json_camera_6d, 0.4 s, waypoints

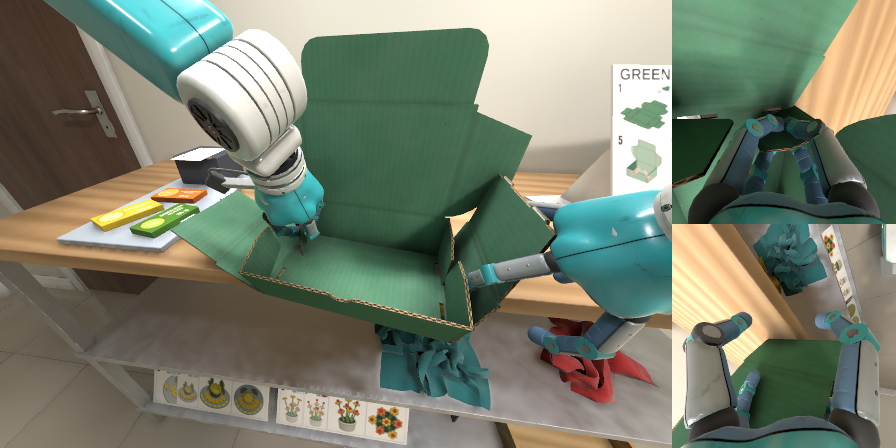R 188 56 230, -5 42 91, -100 5 -8, 86, tips 0 -52 123, 51 0 123, 0 48 123, -52 0 123. L -53 4 361, 7 46 88, -62 -68 40, 1, tips 0 7 123, 7 0 122, 0 -8 123, -7 0 122. Base. Head 12 32. Camera 235, 0 -85 -53
{"right": {"position": [0.188, 0.056, 0.230], "rotation": [0.075, 0.908, -0.412, -0.996, 0.048, -0.077], "gripper": 0.086, "thumb": [0.000, -0.052, 0.123], "index": [0.051, 0.000, 0.123], "middle": [0.000, 0.048, 0.123], "ring": [-0.052, 0.000, 0.123]}, "left": {"position": [-0.053, 0.004, 0.361], "rotation": [-0.784, 0.572, -0.242, -0.617, -0.676, 0.402], "gripper": 0.001, "thumb": [0.000, 0.007, 0.123], "index": [0.007, 0.000, 0.122], "middle": [0.000, -0.008, 0.123], "ring": [-0.007, 0.000, 0.122]}, "base": [0.000, 0.000, 0.000], "head": [0.208, 0.554]}

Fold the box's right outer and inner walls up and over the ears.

{"right": {"position": [0.194, 0.061, 0.218], "rotation": [0.171, 0.815, -0.553, -0.984, 0.119, -0.130], "gripper": 0.126, "thumb": [0.000, -0.072, 0.124], "index": [0.073, 0.000, 0.123], "middle": [0.000, 0.079, 0.121], "ring": [-0.081, 0.000, 0.120]}, "left": {"position": [-0.052, 0.013, 0.366], "rotation": [-0.792, 0.556, -0.252, -0.607, -0.673, 0.423], "gripper": 0.000, "thumb": [0.000, -0.017, 0.107], "index": [-0.021, 0.000, 0.099], "middle": [0.000, 0.022, 0.098], "ring": [0.022, 0.000, 0.099]}, "base": [0.000, 0.000, 0.000], "head": [0.208, 0.554]}
